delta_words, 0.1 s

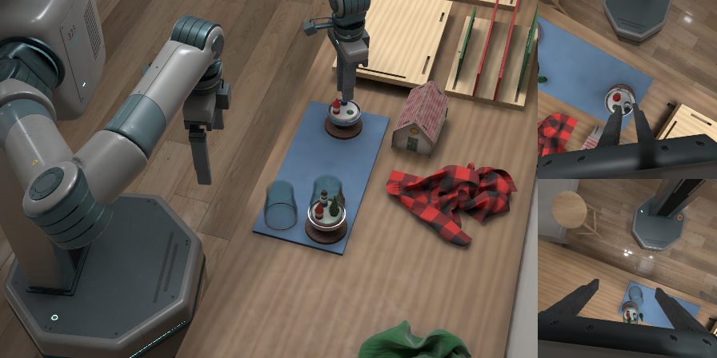R -140 1051 976, 0 100 0, 12 0 99, 128. L 137 1228 1318, 0 100 0, -29 0 96, 24. Camera 1333, -2 76 65, 100 3 0

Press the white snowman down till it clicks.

R right 0 tipaway 0 L up 24 near 1 tipaway 0
